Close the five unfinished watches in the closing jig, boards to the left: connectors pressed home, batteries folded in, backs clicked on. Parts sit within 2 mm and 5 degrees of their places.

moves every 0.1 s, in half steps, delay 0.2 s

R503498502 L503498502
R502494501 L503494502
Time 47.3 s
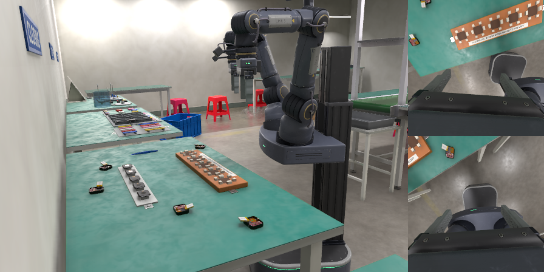C514 R533540613500600500498500600110e567472683 L531535498500600500498500600110e595473543

R502482501e500484500 L502482501e500484500
R502466504e500466500 L502464501e500466500
R502450504e502454501 L502448501e500454500
R503446502e502454501 L503444502e502454501
R502450501e500456500 L503448502e502456501
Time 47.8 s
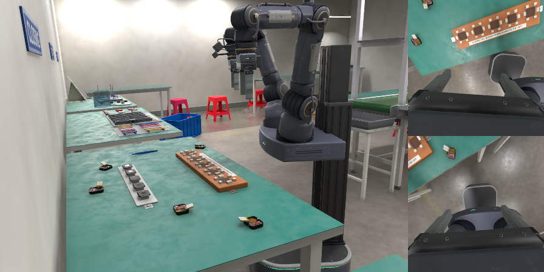C514 R532535613500600500498500600110e568469683 L531530498500600500498500600110e595470543

R502452501e500456500 L503452502e500456500
R502456501e500456500 L502456501e500456500
R503456502e500456500 L500454503e500456500
R503454502e500456500 L500454503e500454500
R502460504e500456500 L503460502e502456501
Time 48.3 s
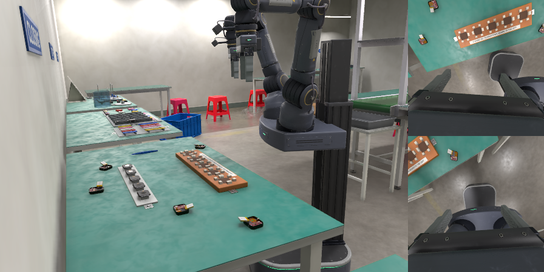C514 R532522613500600500498500600110e568458683 L531518498500600500498500600110e595458543

R502476501e498464499 L503476502e500464500
hold
hold
hold
hold
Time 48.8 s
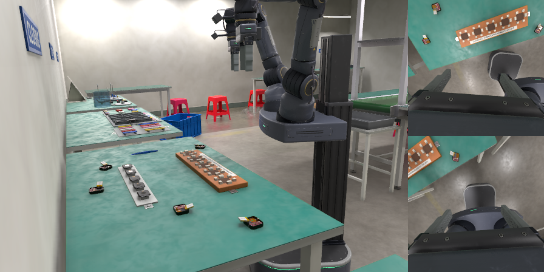C514 R533516613500600500498500600110e567448682 L531511498500600500498500600110e595449543

hold
B501501501
B504506504
B508515508
B513524513
B517532518
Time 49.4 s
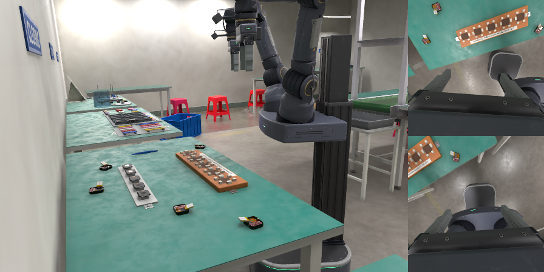C514 R532516612500600500498500600110e567448682 L531511498500600500498500600110e595449542

B521539522
B525545525
R502498501 B529552529
B530556531
B532561534
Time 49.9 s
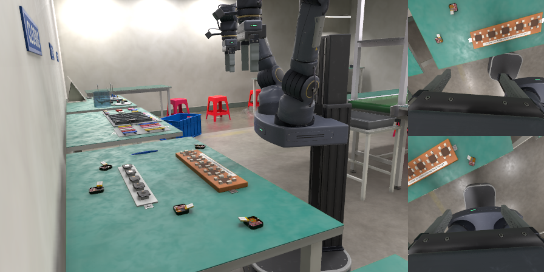C514 R526516593500600500492500600110e554448661 L531511479500600500492500600110e592449524

B534564536
B534563536
B534564535
B534565536
B532561534
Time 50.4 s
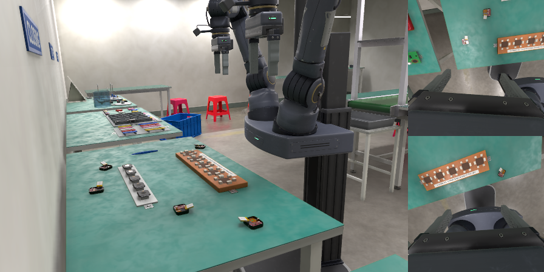C514 R514516548500600500479500598110e535448623 L534512435500600500479500598110e588449491

B531559534
B529555531
B527550528
B524543524
B520535520
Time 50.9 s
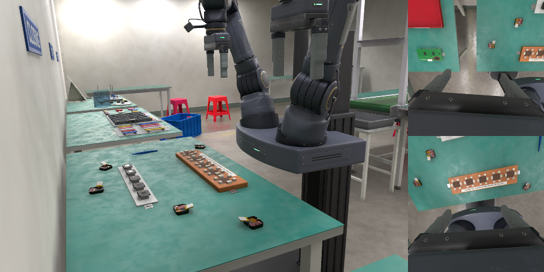C514 R509516505500600500467500595110e521448582 L543511395500600500468500595110e590449458

B515527515
B510519511
B506511506
hold
hold
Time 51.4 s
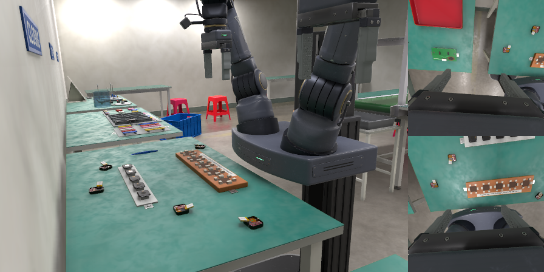C514 R508516481500600500461500592110e515448559 L549511374500600500461500592110e592449440

hold
hold
hold
R486510502500500500460 L492510511500494500460
R470522503500500500460 L479522524500486500460
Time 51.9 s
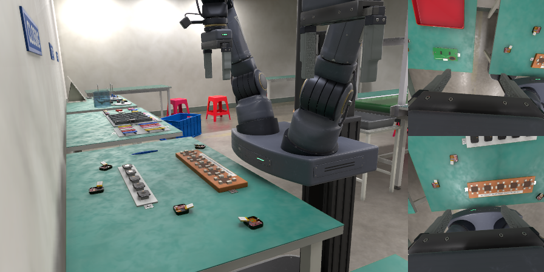C514 R508516480500600500461500592110e514448557 L549511373500600500461500592110e592449438

R449538501500502500460 L463538539500476500460
R433550499 L451550551499470502500
R421558498499502502460 L444562558499466502460
R414564498499500502466 L439566564500462500466
R413564499 L439568564500460500500
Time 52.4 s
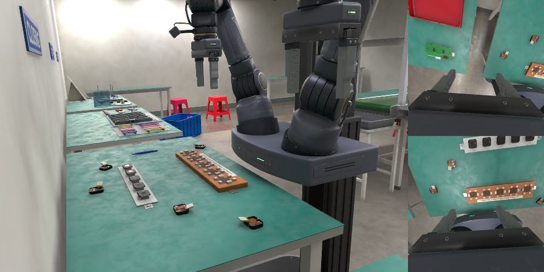C514 R498523479500600501462500592083e511450555 L543519379500600500448500585083e592449439

R413564499500502500500 L437568563500460500500
R411566498 L436570565500458500500
R412566496 L437568563500460500500
R411566498499502502500 L439570564500460503500
R413564499 L439568564500460503500
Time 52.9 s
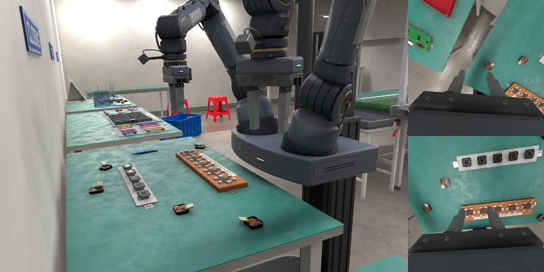C514 R476540478500600501463499593049e500456548 L526537395501600500422501562049e588450434

R414564498 L439568564500460500500
R412566496 L437568563500458500500
R412564496499502502500 L439568561499460502500
R414564498 L439568561499460502500
R413564499 L437568563502460501500
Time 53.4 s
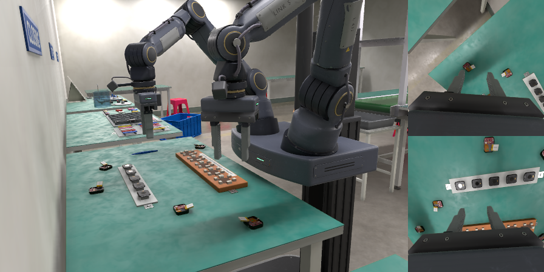C514 R453557477500600501463500593049e487467540 L510555411501600500405501531049e573453427

R414564498500502500500 L439566561502460501500
R411566498 L439570564499458502500
R411566498499502502500e452590474 L437570563499458502500
R414562498 L439566561499460502500
R422558496 L444562558502464501500
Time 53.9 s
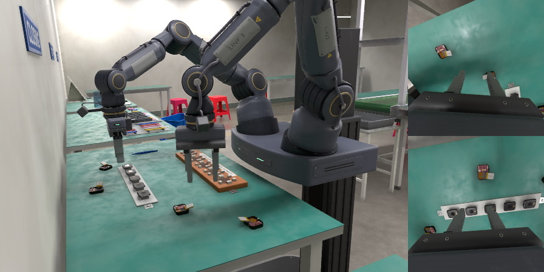C514 R430574476501600501465500594049e474484533 L494573426500600500400500496049e550460426

R435548496 L454552548502470501500
R448538499 L465540536500476500500
R470520500499502502500 L479522522499486502500e469520511
R487508500 L492510511499494502500
R498500499
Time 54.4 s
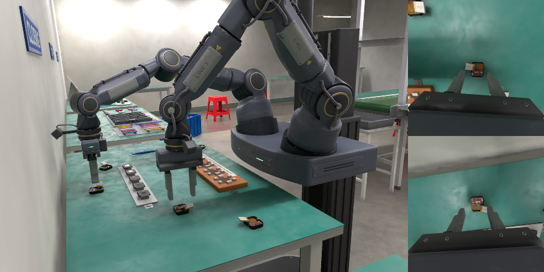C514 R411588476500600500465500594049e467506526 L480588440501600500406501467049e530469433

hold
hold
L502498501
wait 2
R503498502
R503496502 L503496502
R503496502 L503496502500498500500
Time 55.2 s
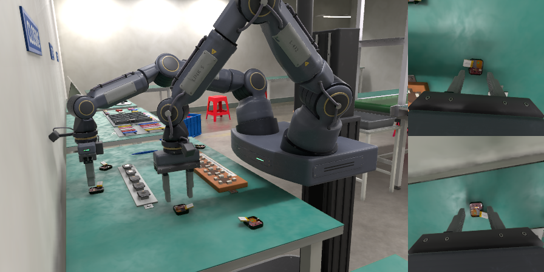C514 R409590475500600500466500594049e467509525 L479590441500600500407500465049e528470434

hold
hold
hold
R503510502 L500512500
R503522502501498498500 L502522501
R503528502 L503528500
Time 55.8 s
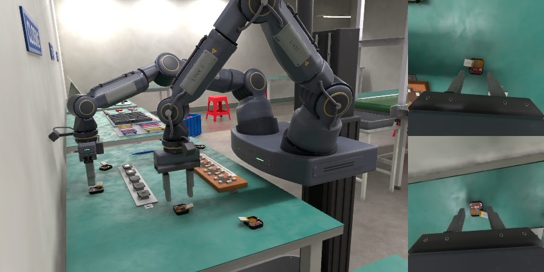C514 R409590476500600500466500594049e467509525 L479589441500600500407500464049e529470434

R503524500 L503524500
R503516502 L502516501
R503510502 L500510503
R502504501
hold
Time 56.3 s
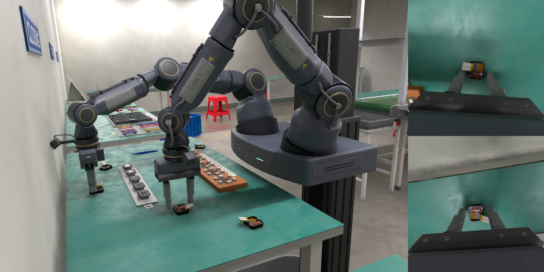C514 R409595476501600500465500594049e466512524 L479595441500600500407500464049e525473434

hold
R503498502499500502482 L503498500500500500482
hold
hold
R502498501
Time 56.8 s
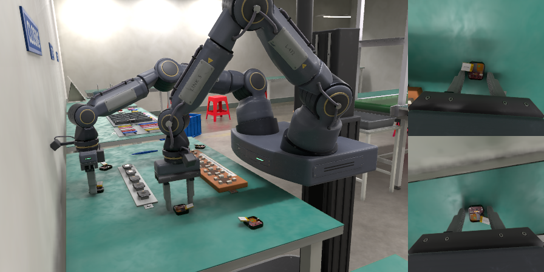C514 R409596476500600500465500594049e466512524 L479596441500600500407500464049e525473434

hold
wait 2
L502500501500500500494
R503498500500500500494
hold
hold
